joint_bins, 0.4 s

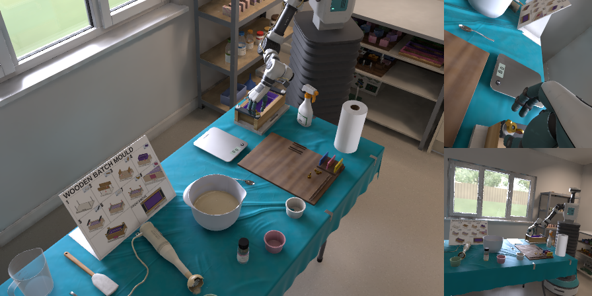R joints 5 30 98 -4 -85 64, 427 -479 128, 0 0 -100, 47 -89 0, 37, tips 15 21 124, 24 73 125, 6 72 125, -10 40 60, -22 40 54. Torso joints 407. Base. Camera 2090 -914 1434, -73 11 -67, 15 99 0

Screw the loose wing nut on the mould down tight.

137 129 116 133 139 112 98 128 129 128 128 128 128 129 127 128 128 128 129 128 128 130 128 128 128 128
